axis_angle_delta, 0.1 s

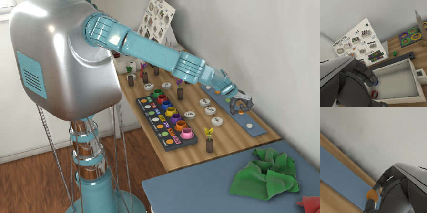R 489 -486 60, 0 0 -100, 90 -45 1, 10, tips 17 28 106, 18 64 108, 7 43 69. L 472 400 243, 0 0 -100, -100 -8 0, 47, tips 15 -16 125, 21 -78 126, 4 -78 126. Base. Camera -688 -1311 983, 56 64 -52, 72 -69 -8

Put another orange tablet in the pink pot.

right position: -4.8 2.2 1.8; rotation: 0.06 0.10 0.99 5.2; gripper: 0.7; thumb: 0.0 0.2 -0.1; index: 0.0 -0.3 -0.1; middle: 0.0 0.0 0.0
left position: 0.0 0.0 0.0; gripper: 4.7; thumb: 0.0 0.1 0.0; index: 0.0 0.0 0.0; middle: 0.0 0.0 0.0
base: 0.0 0.0 0.0
